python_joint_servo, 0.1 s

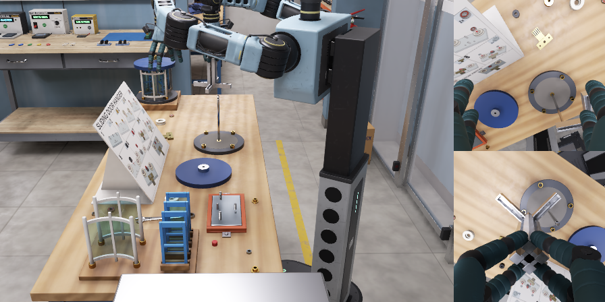R joints 102 23 -84 95 -79 100 102, 446 -43 331, 1 0 -100, -88 48 -1, 1, tips 19 -9 130, 19 9 130, -19 10 131, -19 -10 131. L joints 104 18 -90 64 -80 99 -42, 560 90 328, 0 0 -100, 0 -100 0, 112, tips 19 66 131, 19 -66 131, -19 -66 131, -19 66 131. Torso joints 808. Base. Camera -458 1372 755, 46 -77 -44, -86 -51 -1
right.servo_j([1.782, 0.410, -1.459, 1.660, -1.375, 1.745, 1.777])
right.gripper.move(0.001)
right.move_thumb(0.019, -0.009, 0.130)
right.move_index(0.019, 0.009, 0.130)
right.move_middle(-0.019, 0.010, 0.131)
right.move_ring(-0.019, -0.010, 0.131)
left.servo_j([1.807, 0.306, -1.579, 1.123, -1.395, 1.724, -0.742])
left.gripper.move(0.112)
left.move_thumb(0.019, 0.066, 0.131)
left.move_index(0.019, -0.066, 0.131)
left.move_middle(-0.019, -0.066, 0.131)
left.move_ring(-0.019, 0.066, 0.131)
torso.move(0.808)
base.move(0.000, 0.000, 0.000)

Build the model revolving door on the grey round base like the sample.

right.servo_j([1.802, 0.336, -1.412, 1.727, -1.317, 1.763, 1.741])
right.gripper.move(0.000)
right.move_thumb(0.018, 0.008, 0.121)
right.move_index(0.019, -0.020, 0.113)
right.move_middle(-0.019, -0.020, 0.112)
right.move_ring(-0.019, 0.020, 0.112)
